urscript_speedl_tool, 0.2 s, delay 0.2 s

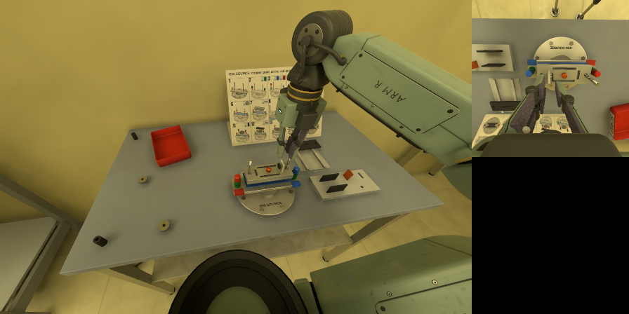R 134 298 318, -1 100 0, -99 -1 -17, 18. Base. Head 2 45. Camera 1328, 0 71 70, 100 0 0

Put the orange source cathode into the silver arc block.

speedl(in_tool([-0.005, -0.060, -0.020, 0.04, -0.01, 0.71]), a=5)
rq_move(192)
set_base([0.000, 0.000, 0.00])
set_head([0.00, 0.00])
